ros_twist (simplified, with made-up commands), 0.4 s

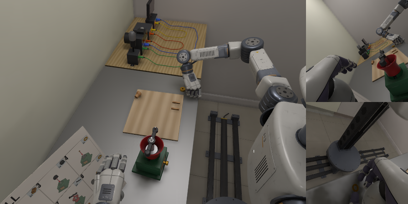R 368 -478 -5, 0 0 -100, -64 76 0, 14, tips 17 26 106, 18 67 107, 6 43 75, -10 40 66, -22 39 59. L 538 150 203, 10 -57 -82, -15 81 -58, 96, tips 15 12 123, 21 -106 124, 4 -106 125, -13 -107 122, -28 -104 102. Base. Camera 375 408 835, 17 -67 -72, -97 -24 0

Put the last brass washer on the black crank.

right_twist: {linear: {x: 0.000, y: 0.000, z: 0.000}, angular: {x: 0.00, y: 0.00, z: 0.00}}
right_gripper: {position: 0.007}
right_thumb: {thumb_x: 0.000, thumb_y: 0.012, thumb_z: 0.001}
right_index: {index_x: 0.000, index_y: -0.015, index_z: 0.002}
right_middle: {middle_x: 0.000, middle_y: 0.000, middle_z: 0.000}
right_ring: {ring_x: 0.000, ring_y: 0.000, ring_z: 0.000}
right_little: {little_x: 0.000, little_y: 0.000, little_z: 0.000}
left_twist: {linear: {x: 0.000, y: 0.000, z: 0.000}, angular: {x: 0.00, y: 0.00, z: 0.00}}
left_gripper: {position: 0.096}
left_thumb: {thumb_x: 0.000, thumb_y: 0.000, thumb_z: 0.000}
left_index: {index_x: 0.000, index_y: 0.000, index_z: 0.000}
left_middle: {middle_x: 0.000, middle_y: 0.000, middle_z: 0.000}
left_ring: {ring_x: 0.000, ring_y: 0.000, ring_z: 0.000}
left_little: {little_x: 0.000, little_y: 0.000, little_z: 0.000}
cmd_vel: {linear: {x: 0.000, y: 0.000}, angular: {z: 0.000}}
